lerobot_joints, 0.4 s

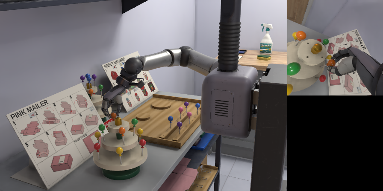R joints 99 39 88 111 -98 -57 31, 469 45 208, -4 4 -100, 68 73 0, 18, tips 13 25 104, 20 56 105, 5 55 105, -8 36 46. Torso joints 826. Base. Camera -163 1025 676, 43 -84 -32, -90 -44 -3
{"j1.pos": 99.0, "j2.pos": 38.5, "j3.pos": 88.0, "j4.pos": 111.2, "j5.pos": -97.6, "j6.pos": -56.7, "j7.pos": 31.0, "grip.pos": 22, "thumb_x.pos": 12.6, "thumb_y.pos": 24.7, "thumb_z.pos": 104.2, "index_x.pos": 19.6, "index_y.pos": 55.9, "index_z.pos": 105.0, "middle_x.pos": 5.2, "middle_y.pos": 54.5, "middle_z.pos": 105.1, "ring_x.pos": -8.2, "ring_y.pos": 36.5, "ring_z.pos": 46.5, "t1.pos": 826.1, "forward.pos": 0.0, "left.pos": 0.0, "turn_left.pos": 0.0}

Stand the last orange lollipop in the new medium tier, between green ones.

{"j1.pos": 98.6, "j2.pos": 38.5, "j3.pos": 87.6, "j4.pos": 111.4, "j5.pos": -98.4, "j6.pos": -56.1, "j7.pos": 31.3, "grip.pos": 3, "thumb_x.pos": 13.8, "thumb_y.pos": 42.9, "thumb_z.pos": 98.2, "index_x.pos": 18.3, "index_y.pos": 45.9, "index_z.pos": 102.0, "middle_x.pos": 4.5, "middle_y.pos": 44.8, "middle_z.pos": 101.2, "ring_x.pos": -8.2, "ring_y.pos": 36.0, "ring_z.pos": 46.9, "t1.pos": 826.1, "forward.pos": 0.0, "left.pos": 0.0, "turn_left.pos": 0.0}
